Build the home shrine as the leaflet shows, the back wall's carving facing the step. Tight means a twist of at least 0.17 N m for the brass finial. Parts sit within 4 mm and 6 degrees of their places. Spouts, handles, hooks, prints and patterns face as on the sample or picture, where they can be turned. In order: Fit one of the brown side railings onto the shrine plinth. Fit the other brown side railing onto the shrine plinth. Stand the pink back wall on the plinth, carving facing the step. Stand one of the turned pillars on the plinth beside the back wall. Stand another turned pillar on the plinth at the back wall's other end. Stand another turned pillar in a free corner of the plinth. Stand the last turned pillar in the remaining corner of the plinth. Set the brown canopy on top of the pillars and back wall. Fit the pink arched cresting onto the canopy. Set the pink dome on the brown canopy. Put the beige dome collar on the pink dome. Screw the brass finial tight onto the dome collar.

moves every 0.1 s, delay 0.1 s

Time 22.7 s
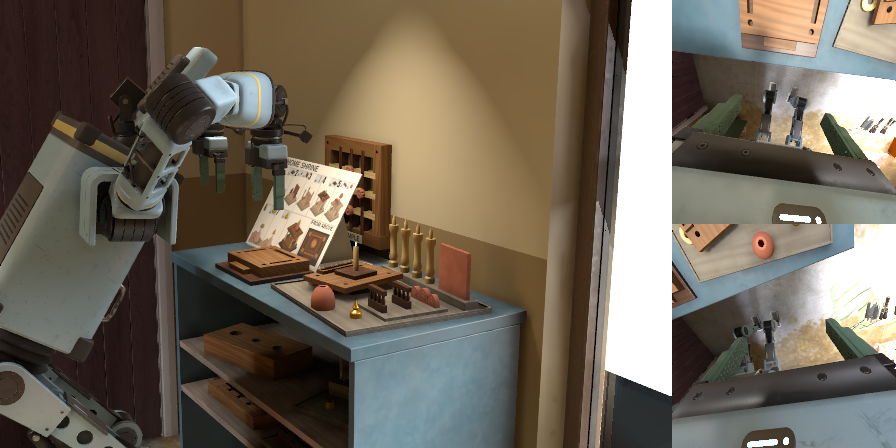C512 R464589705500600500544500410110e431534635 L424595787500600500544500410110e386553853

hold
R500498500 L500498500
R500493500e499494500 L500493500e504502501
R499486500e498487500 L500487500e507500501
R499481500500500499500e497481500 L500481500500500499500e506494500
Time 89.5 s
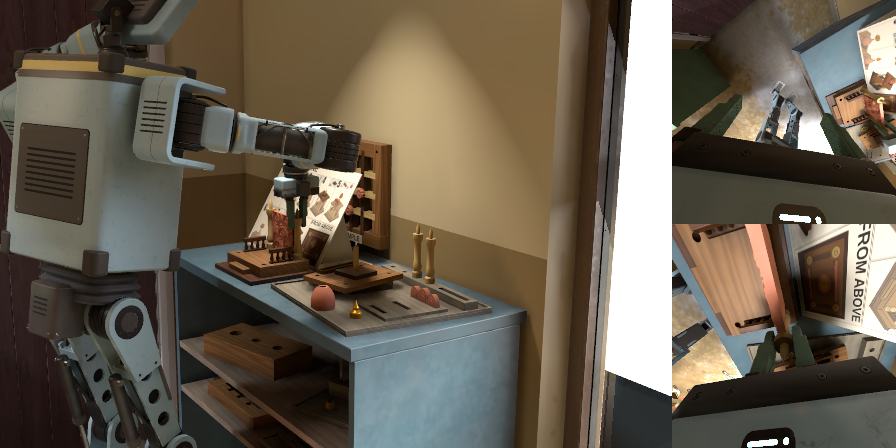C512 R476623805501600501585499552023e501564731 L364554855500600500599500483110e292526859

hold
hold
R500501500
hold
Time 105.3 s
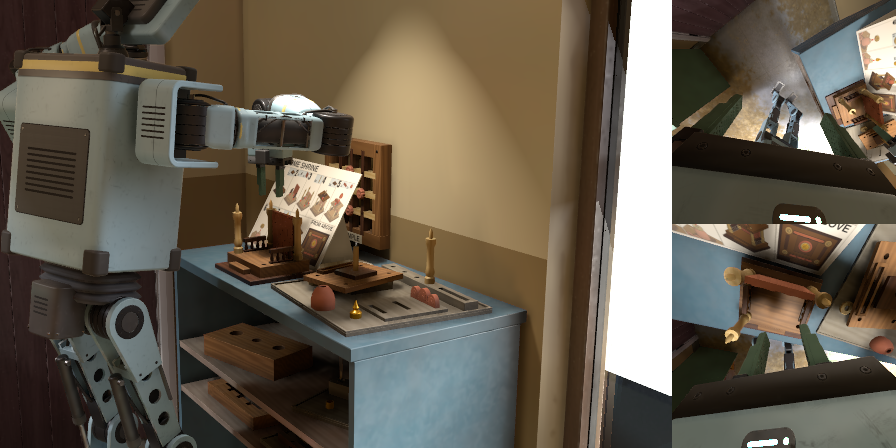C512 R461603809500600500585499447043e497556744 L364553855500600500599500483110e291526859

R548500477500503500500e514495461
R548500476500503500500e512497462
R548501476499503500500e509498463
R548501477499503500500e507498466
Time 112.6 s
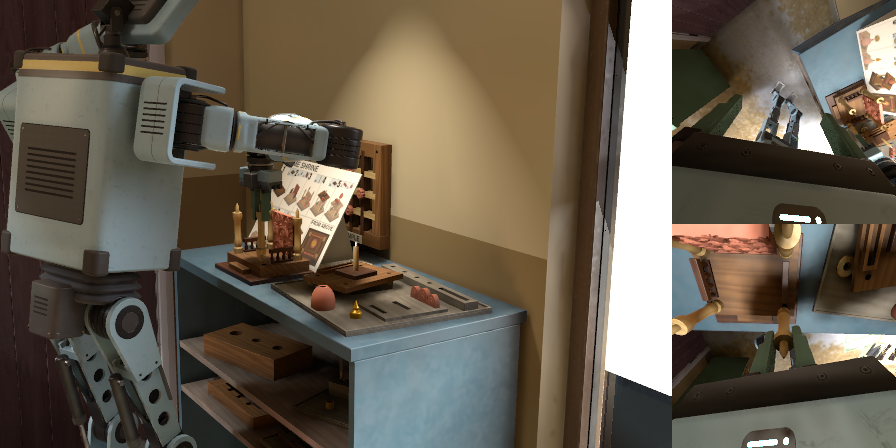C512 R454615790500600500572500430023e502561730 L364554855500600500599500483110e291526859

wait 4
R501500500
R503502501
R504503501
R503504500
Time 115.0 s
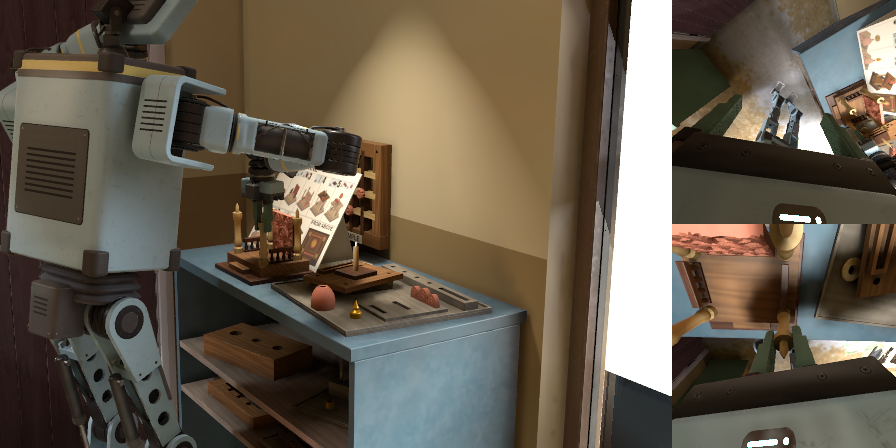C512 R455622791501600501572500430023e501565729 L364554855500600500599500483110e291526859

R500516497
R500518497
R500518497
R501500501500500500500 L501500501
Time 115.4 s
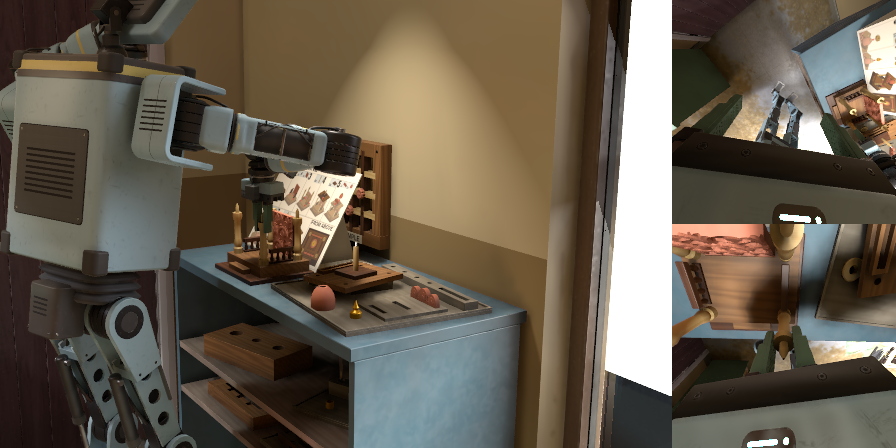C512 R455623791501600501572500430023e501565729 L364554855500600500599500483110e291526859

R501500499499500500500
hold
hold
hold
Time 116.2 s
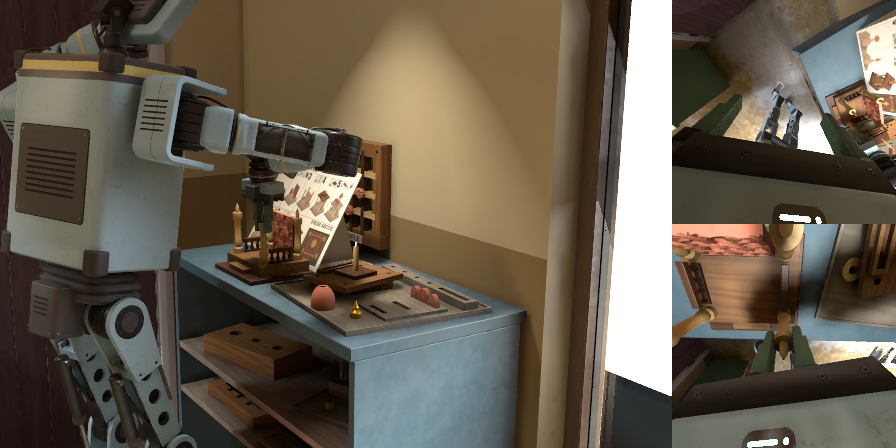C512 R455623791500600501572501430023e501566729 L364554856500600500599500483110e291526859

R500509497498500500500
R500513496
R500516496
R500519495497500500500
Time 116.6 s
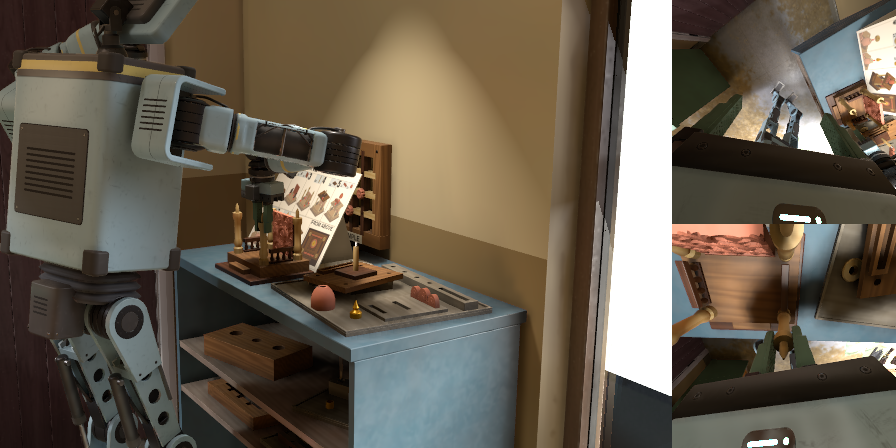C512 R455623791501600501572500431023e501566728 L364554855500600500599500483110e291526859

R500520495
hold
hold
hold
R500519495
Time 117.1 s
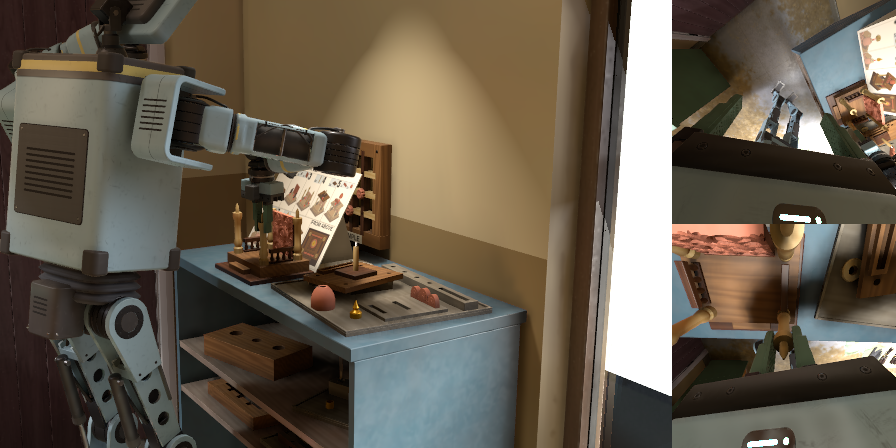C512 R455623791501600501572500431023e501566729 L364554856500600500599500483110e292526859

R500510497
R500501498
R500499499
R500499499499500500520
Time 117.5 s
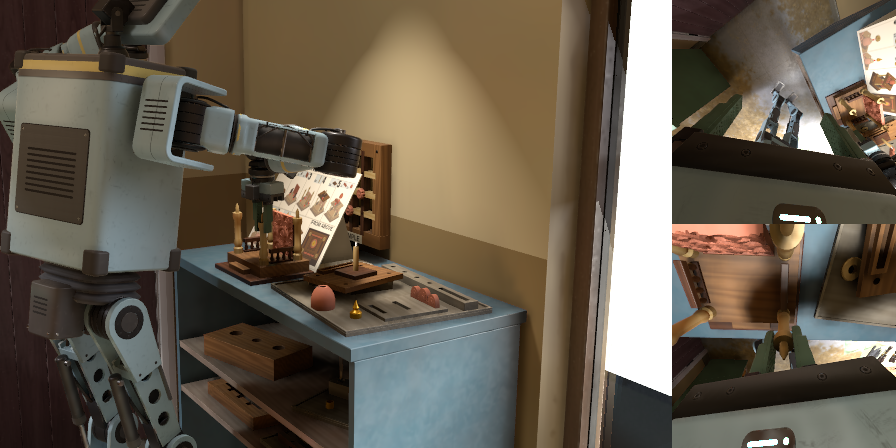C512 R455623791500600500572500431023e501566729 L364554856500600500599500483110e292526859

hold
hold
hold
hold
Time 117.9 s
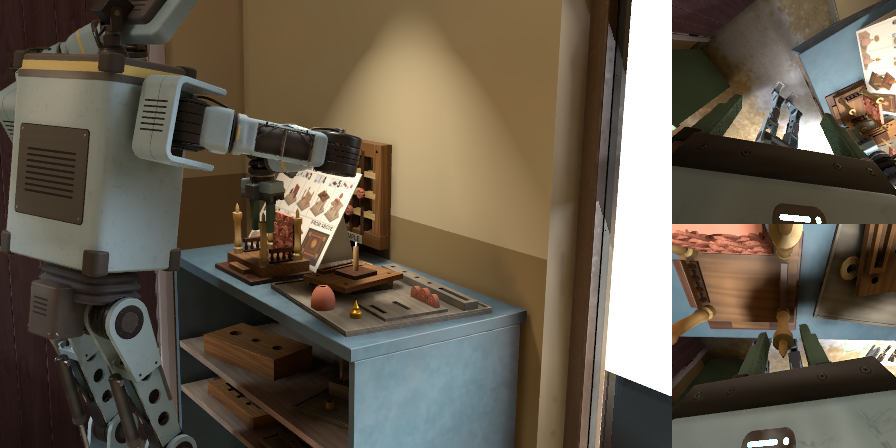C512 R455622790501600499572499430043e501566729 L364553855500600500599500483110e291526859

hold
hold
R500492500
R500481500500500500496
R500470500
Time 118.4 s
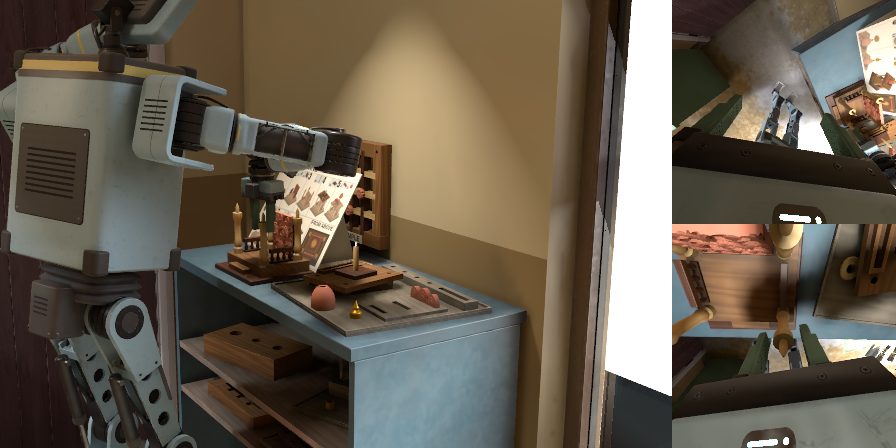C512 R455621791501600499572499430043e501565729 L364554856500600500599500483110e291526859

R502464499e503480502
R510468496e504480494
R519477493
R531491488
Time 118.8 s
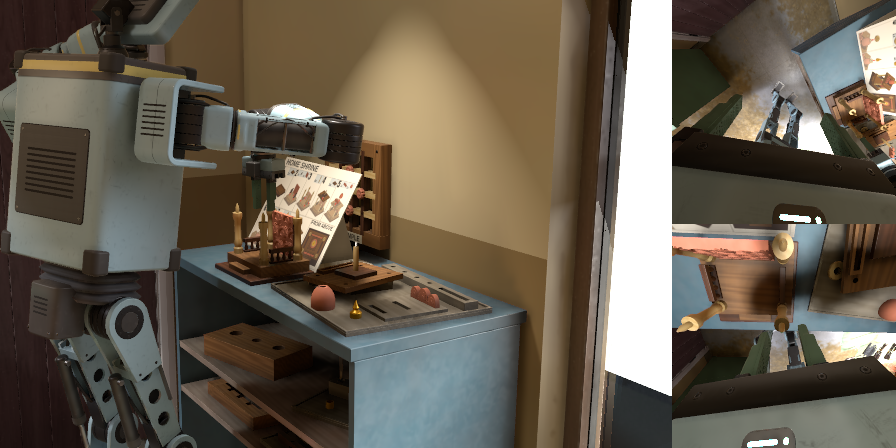C512 R456607790501600500572499431039e503558729 L364554856500600500599500483110e292526859

R539503484
R545507481
R547507481
R548507481500500500500
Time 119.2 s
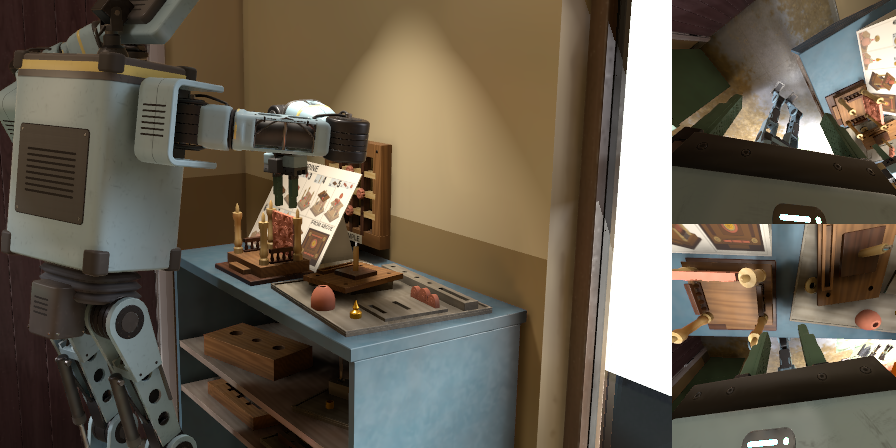C512 R472605783500600499572499431039e505556714 L364554856500600500599500483110e291526859

R548508481
R549508480
R548507481
R544508482500500500500e497495477
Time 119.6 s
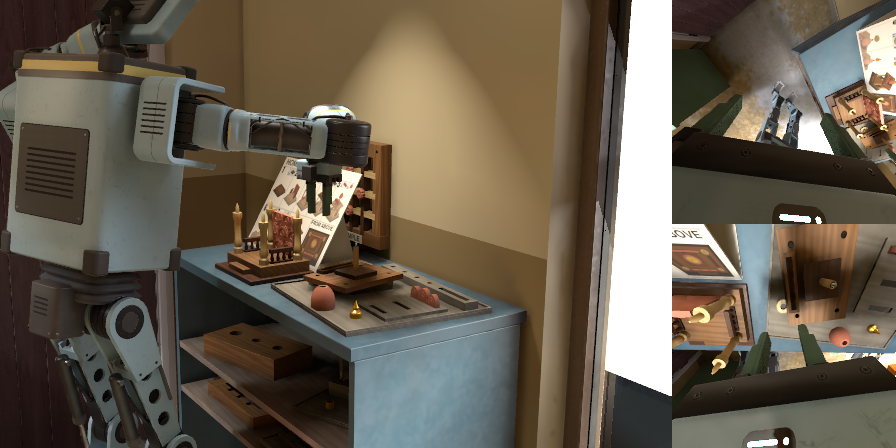C512 R493608774500600499572499431039e505555698 L364554856500600500599500483110e291526859

R538510484
R528516489
R518525492
R509522497
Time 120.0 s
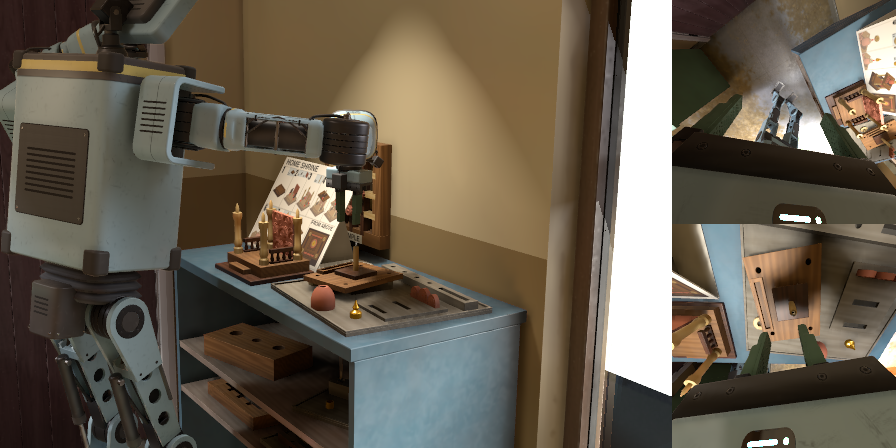C512 R510613767500600499572500431039e504555691 L364554855500600500599500483110e291526858

R503515499
R500507500
hold
hold
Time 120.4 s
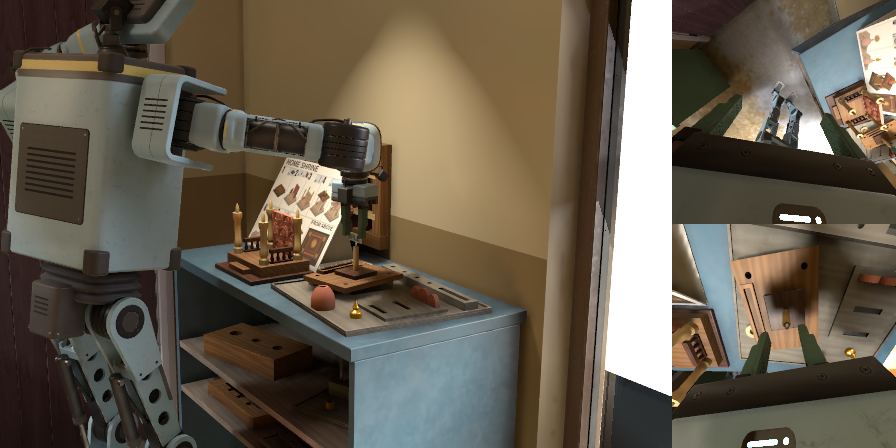C512 R512620766500600499572499431039e504557690 L364554856500600500599500483110e291526858

hold
hold
R502507500501499500500
R504514499
R504520498
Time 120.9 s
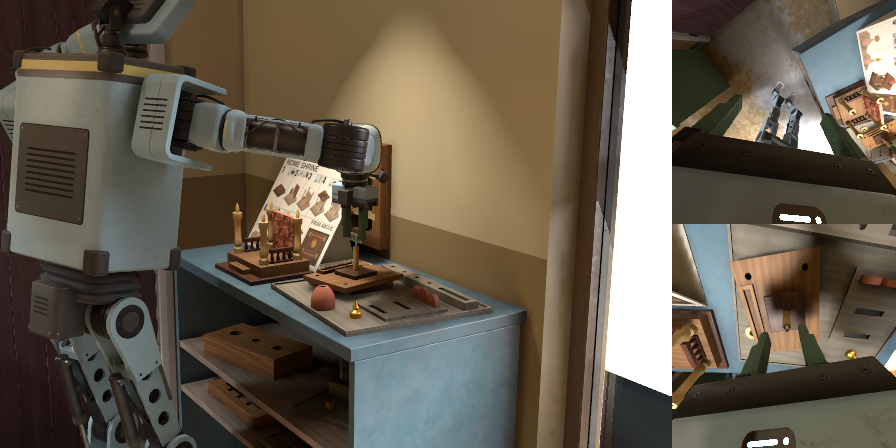C512 R512621767500600500572500431039e504557690 L364554856500600500599500483110e291526858

R502524499
R500526500
R500525500
R500520500
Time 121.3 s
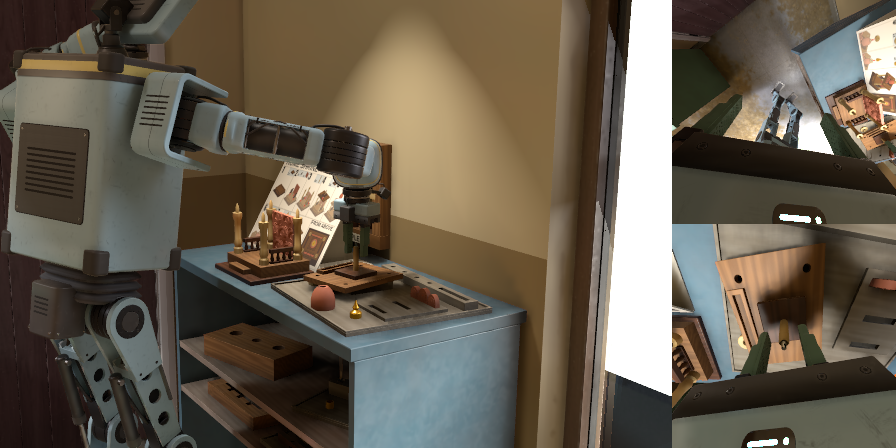C512 R513633766500600500573500431039e503560691 L364554856500600500599500483110e291526858

R500514499
R500507499
R499503500
hold
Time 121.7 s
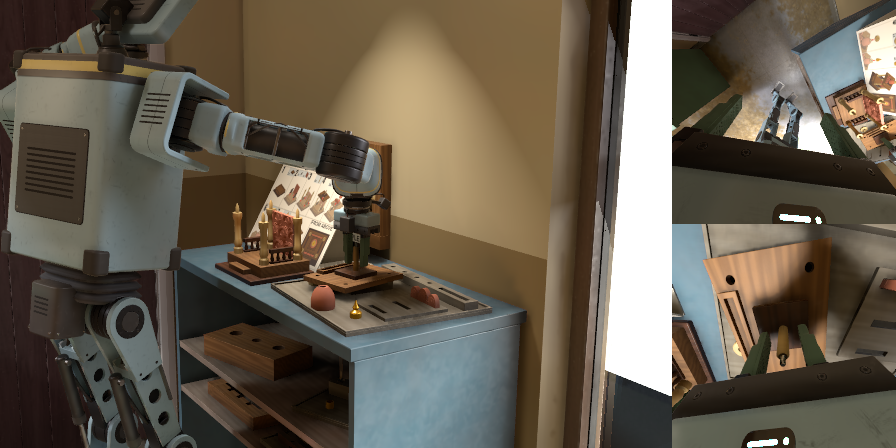C512 R514638766500600500573500431039e503563692 L364554856500600500599500483110e291526858

R500500500500500500461
hold
hold
hold
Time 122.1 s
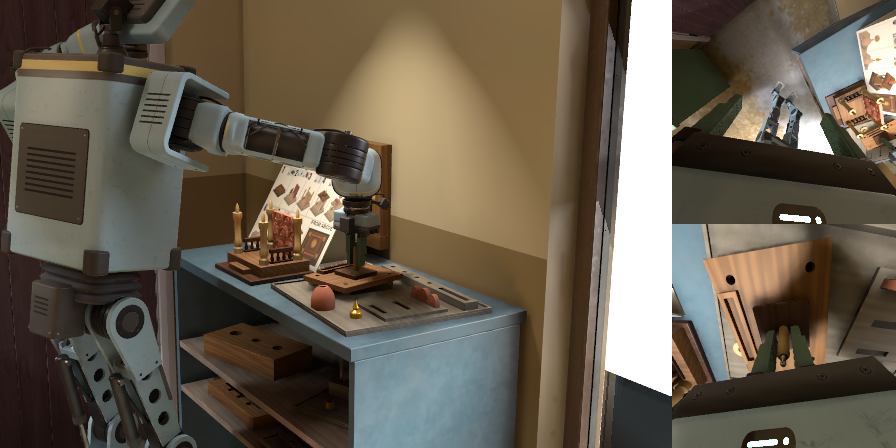C512 R513638766500600500573500431021e503563692 L364554856500600500599500483110e291526858

hold
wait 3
R499489501
R497478503500499500500e502490499
R494469507501495500500
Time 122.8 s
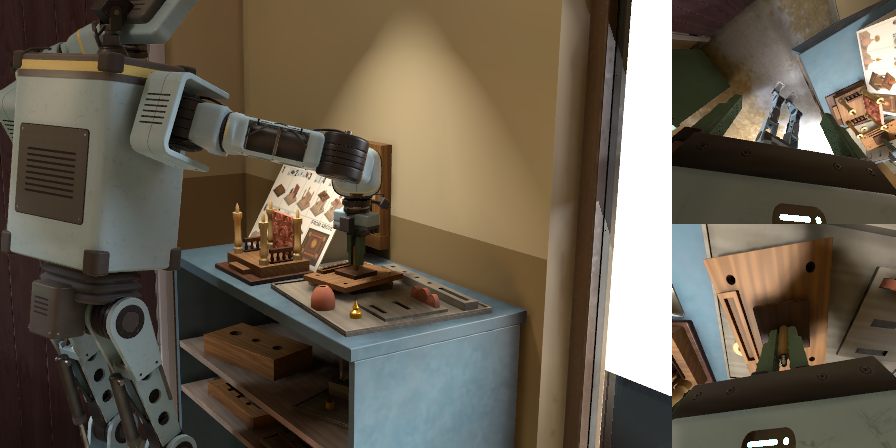C512 R513638766500600500573500431013e503562692 L364554856500600500599500483110e291526858

R489465509500492500500
R483460514500488500500
R479458518500485500500
R477455521500484501500
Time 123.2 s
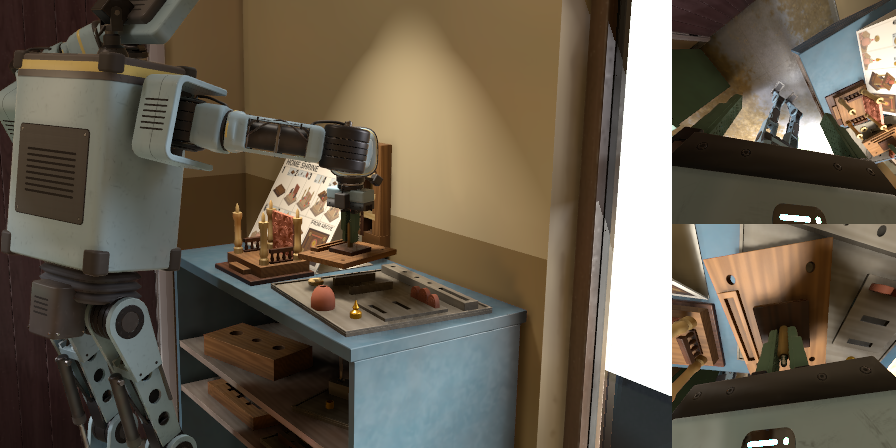C512 R509622770500600500580500440013e504558693 L364554855500600500599500483110e291526859

R476455522500483501500
R475459522500482500500e503487525
R474464523500481500500e502487527
R474473523500481500500e501490528
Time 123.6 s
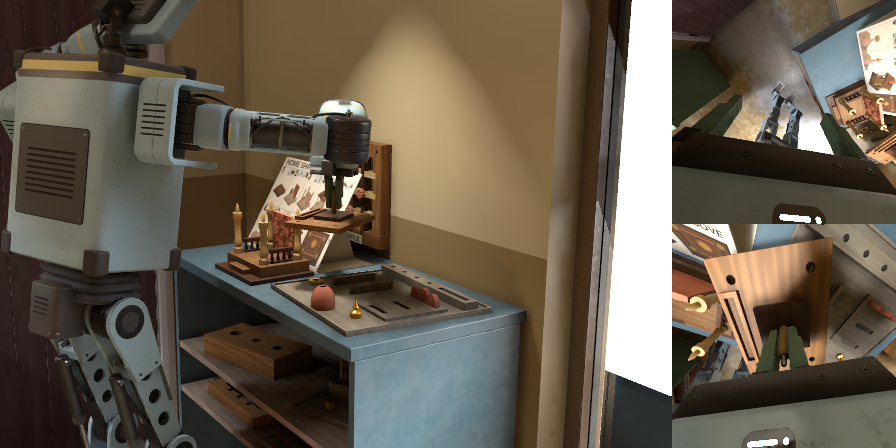C512 R498603779500600500593500463013e506553702 L364554856500600500599500483110e291526859

R473480523500481500500
R473489522500481500500
R473492523500481500500
R474495523500481500500
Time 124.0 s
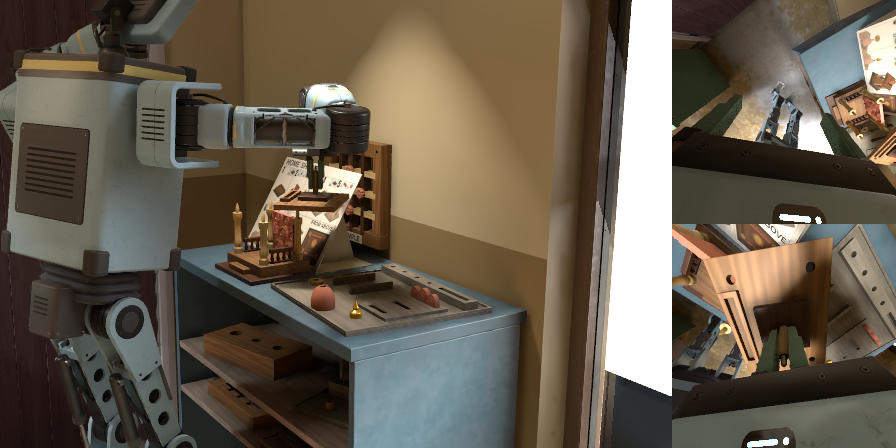C512 R488594788500600500599500487013e506550715 L364554856500600500599500483110e292526859

R474495523500482500500
R474495523501482501500
R473495523501481501500
R473495523500481500500e490495530
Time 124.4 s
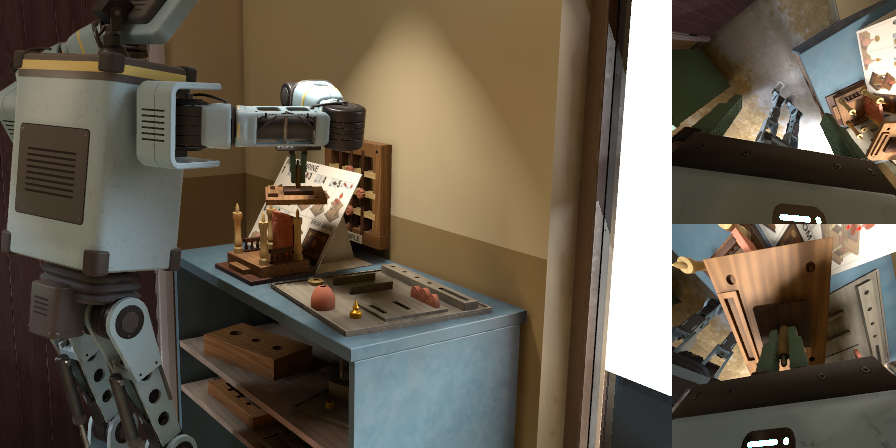C512 R475592799500600500598500519013e503550729 L364554856500600500599500483110e291526859

R474495522500481500500e489494530
R475495522500482500500e488495528
R477498520500484500500e488498526
R481506516501487500500
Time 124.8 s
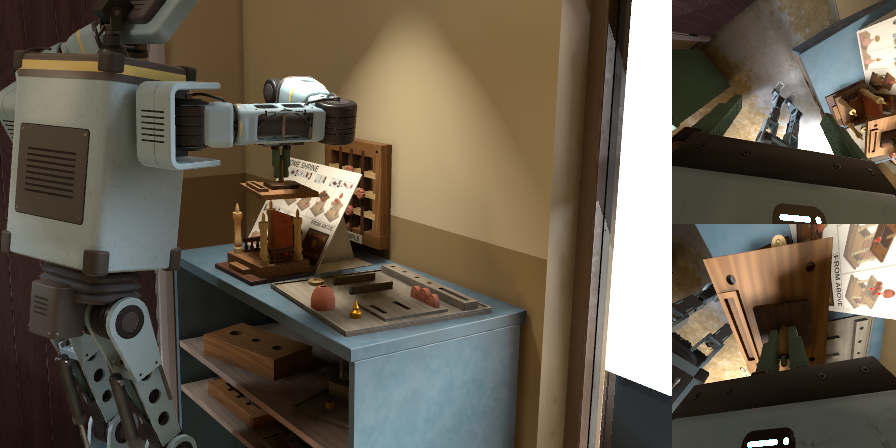C512 R464590809499600499589501546013e499548742 L364554856500600500599500483110e292526859

R486518511500490500500
R493520505500495500500
R498514501
R500507499
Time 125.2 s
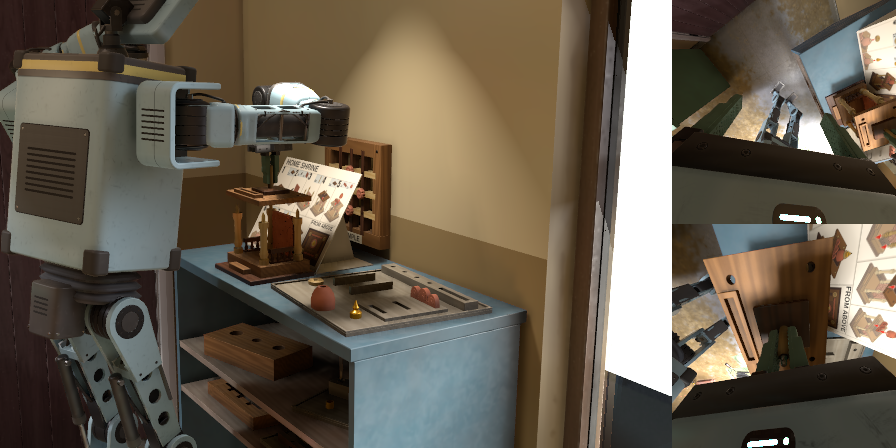C512 R458596815500600500581500559013e495551748 L364554856500600500599500483110e291526859

hold
hold
hold
hold
hold
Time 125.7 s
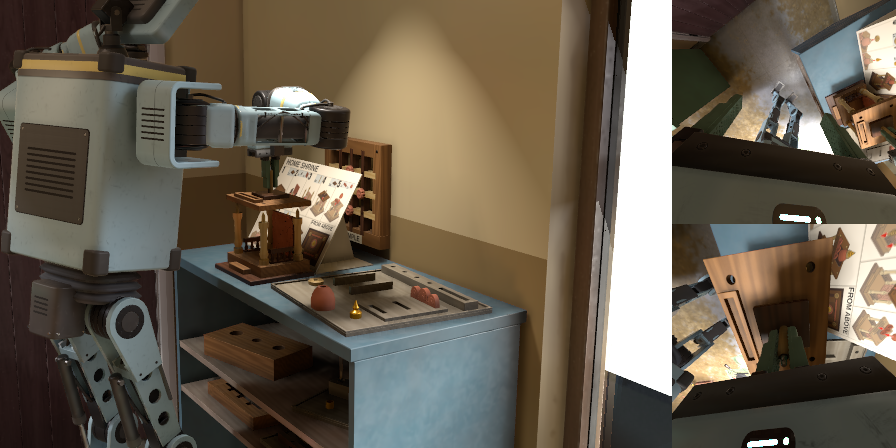C512 R458598815500600500581500559013e496552748 L364554856500600500599500483110e291526859

R500499500
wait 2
R499500500500499500500
R498502499
R498504499
R499504500
R500504500
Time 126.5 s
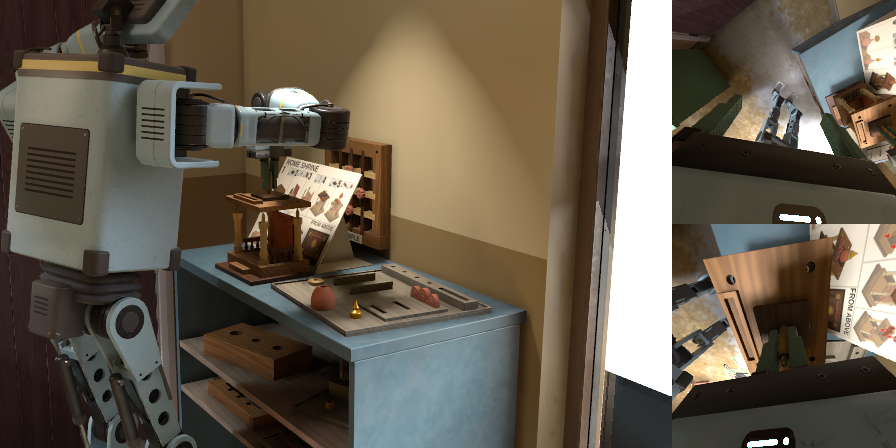C512 R457599814500600500580500560013e496553748 L364554856500600500599500483110e291526859

R500505500
R499505499
R499505499
R500505500
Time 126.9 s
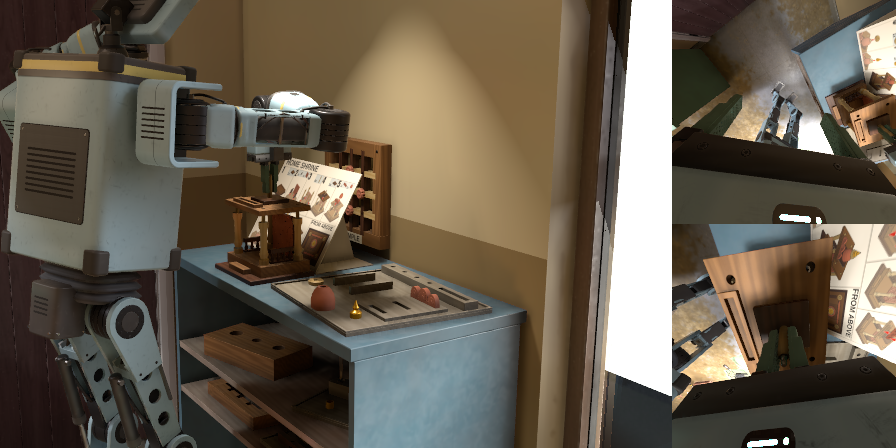C512 R457601814500600500580500560013e496554748 L364554856500600500599500483110e291526859

R500505501
R500505501500500500500
R500505501
R500505501
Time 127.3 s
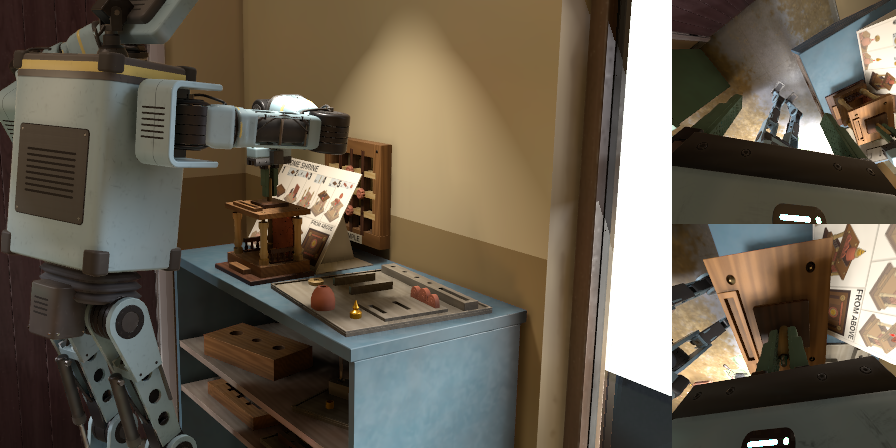C512 R457604814500600499580501560013e495555747 L364554856500600500599500483110e291526859

R500505501
R500504501
R500504500
R500503500
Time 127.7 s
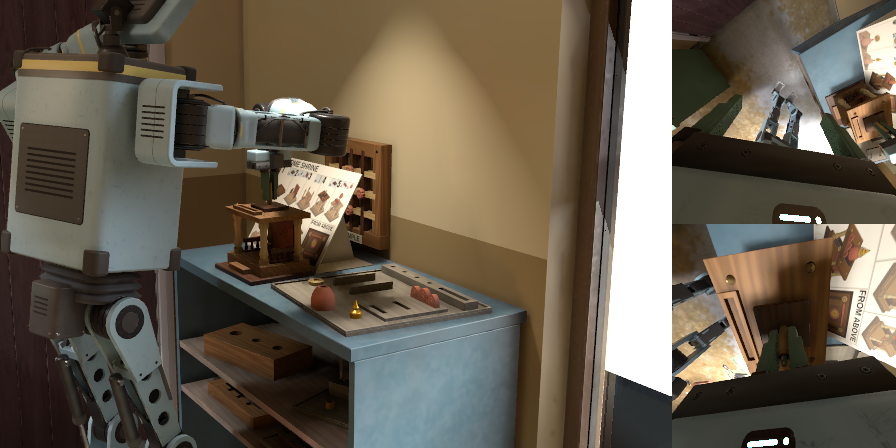C512 R457606814500600499580501560013e495557747 L364554856500600500599500483110e291526859

R500503500
hold
hold
R500501501
R500501501499500500527
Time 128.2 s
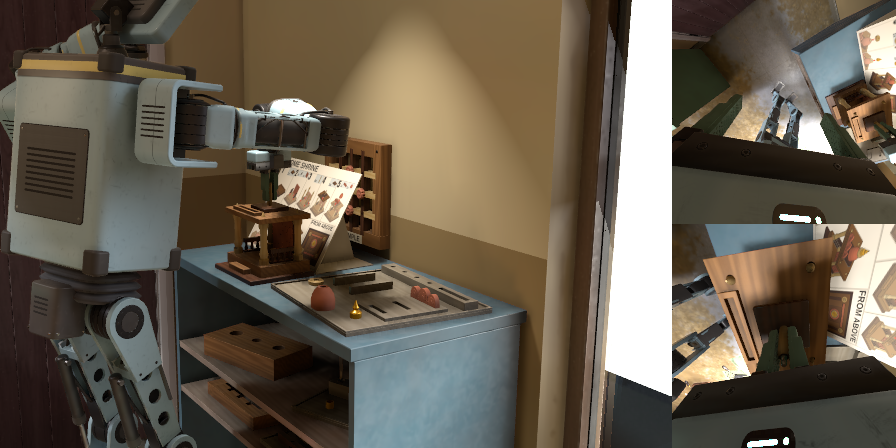C512 R457606814500600500580500560013e495557747 L364554855500600500599500483110e291526859

hold
R500500501
hold
hold
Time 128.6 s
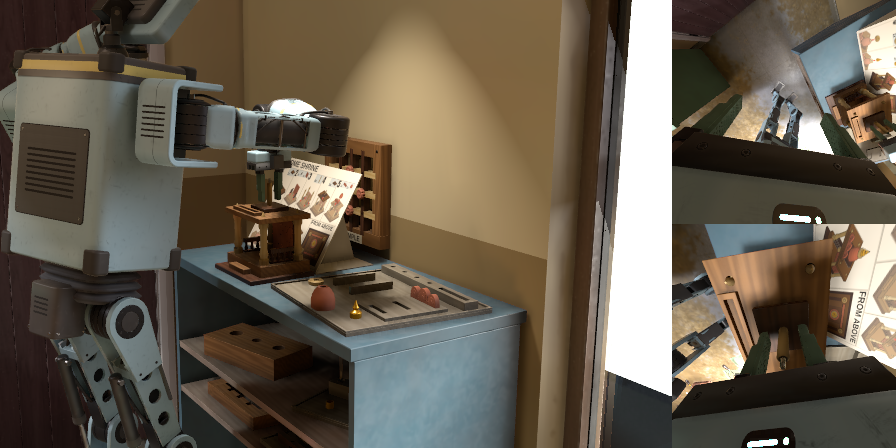C512 R457607815500600499580501560040e495557748 L364554856500600500599500483110e291526859

hold
hold
R500491500
R500480500
R500467500e501481501
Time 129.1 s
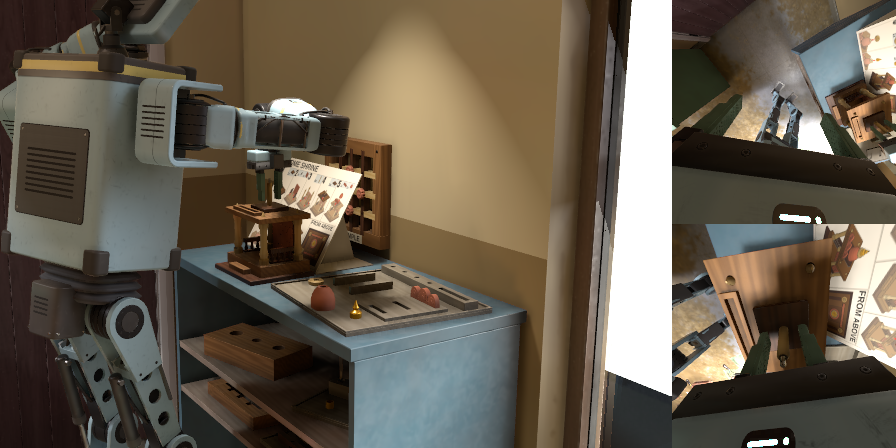C512 R457605815500600499580501560040e495556748 L364554856500600500599500483110e291526859

R501460499e501477501
R507464494500501500500
R514477487
R523494479500501500500
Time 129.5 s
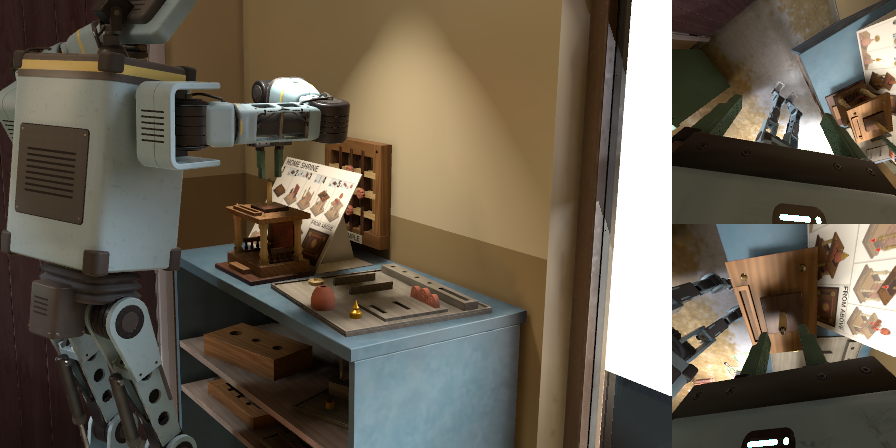C512 R458590814500600499580501560040e496548747 L364554856500600500599500483110e291526859

R531509473500502500490
R536517469500502501500
R537519468500502501500
R537519467500502500500
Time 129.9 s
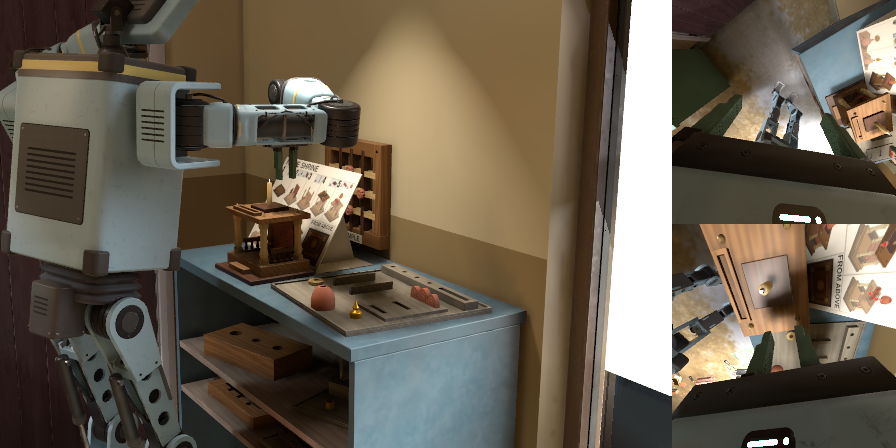C512 R471592802499600500582501558030e502550733 L364554856500600500599500483110e291526859

R537519467500502500500e509504455
R538518467500503500500
R538518466
R538518467500502499500
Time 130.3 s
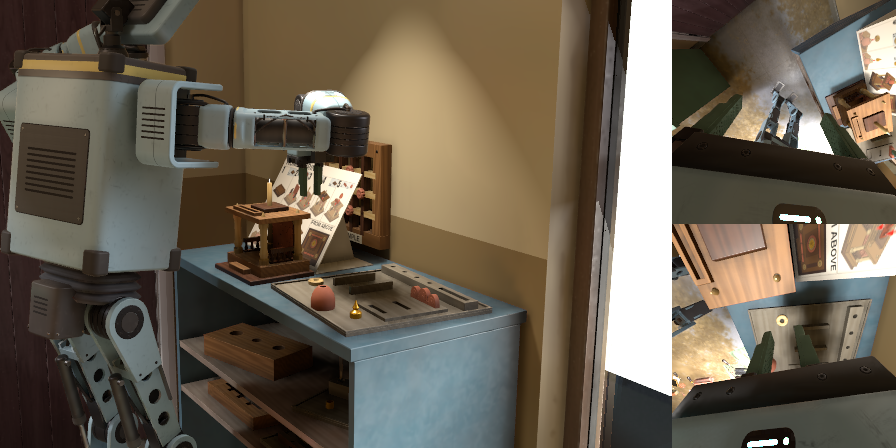C512 R487600788499600500584501555030e506553713 L364554856500600500599500483110e292526859

R538519467500503500500
R537518468500503500500
R538518467
R538519467500502499500
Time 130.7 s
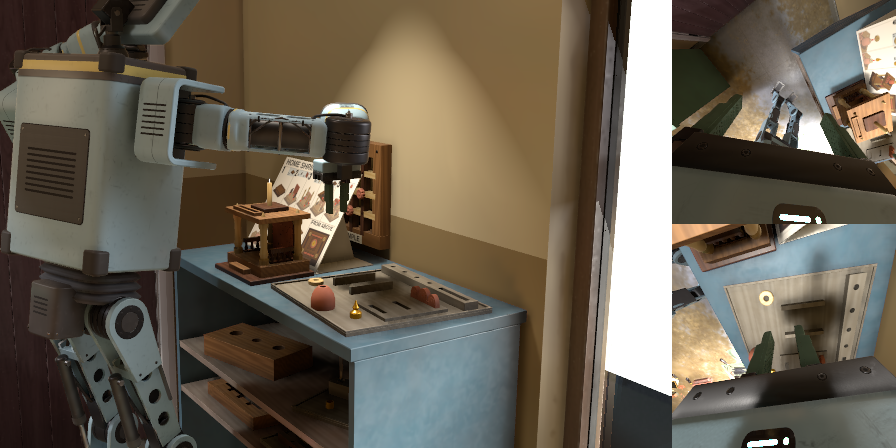C512 R503608774499600500586501552030e505554696 L364554856500600500599500483110e292526859

R538519467500503499500
R538518467500503500500
R538518467500502500500
R538518467500502500500
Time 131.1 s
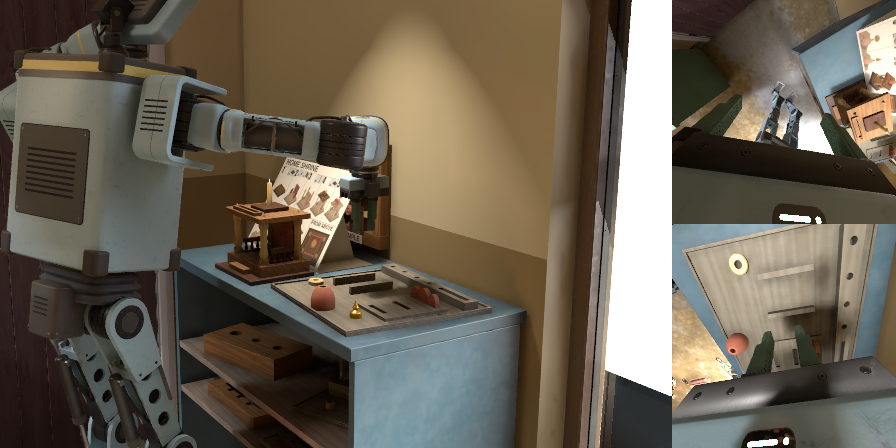C512 R520616759500600500587500549030e502555684 L364554856500600500599500483110e292526859

R538518467500502499500e495496486
R537518467500502499500
R537518468500503499500
R534519469
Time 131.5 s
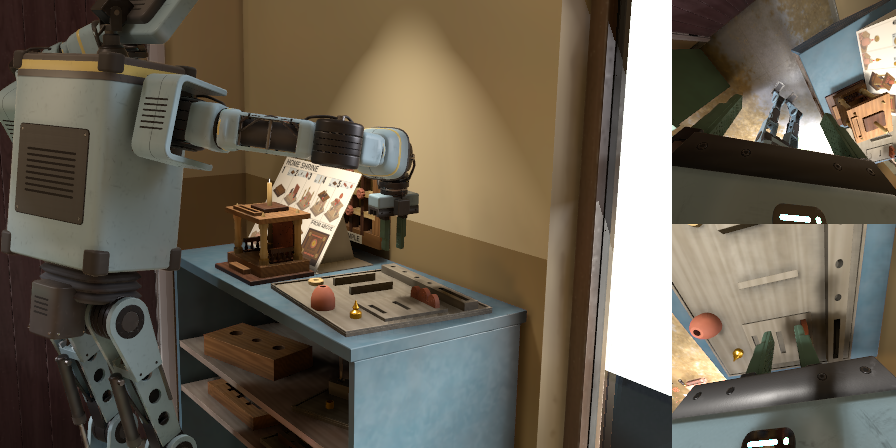C512 R536624744500600501589500546030e500554677 L364553856500600500599500483110e291526858

R531517474500502500500
R523522481
R514527488500501499500
R506523494
